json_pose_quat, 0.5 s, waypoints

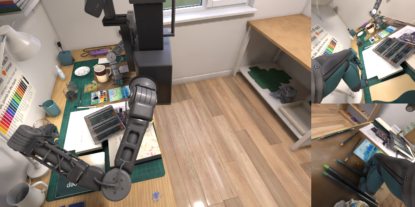R 296 -330 750, 4 -13 -99, -34 93 -13, 6, tips 17 32 107, 19 61 106, 6 44 74, -10 40 66. L 451 330 986, -2 0 -100, -34 94 1, 5, tips 18 -32 106, 18 -62 108, 6 -43 74, -10 -40 66. Base. Camera -42 733 1678, 4 -67 -75, -100 -1 -5
{"right": {"position": [0.296, -0.330, 0.750], "rotation": [0.010, -0.175, 0.982, -0.067], "gripper": 0.006, "thumb": [0.017, 0.032, 0.107], "index": [0.019, 0.061, 0.106], "middle": [0.006, 0.044, 0.074], "ring": [-0.010, 0.040, 0.066]}, "left": {"position": [0.451, 0.330, 0.986], "rotation": [0.009, 0.175, -0.985, -0.001], "gripper": 0.005, "thumb": [0.018, -0.032, 0.106], "index": [0.018, -0.062, 0.108], "middle": [0.006, -0.043, 0.074], "ring": [-0.010, -0.040, 0.066]}, "base": [0.000, 0.000, 0.000]}

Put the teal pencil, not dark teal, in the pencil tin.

{"right": {"position": [0.295, -0.331, 0.750], "rotation": [0.010, -0.174, 0.982, -0.069], "gripper": 0.000, "thumb": [0.017, 0.037, 0.107], "index": [0.019, 0.057, 0.108], "middle": [0.006, 0.043, 0.074]}, "left": {"thumb": [0.018, -0.031, 0.106]}}
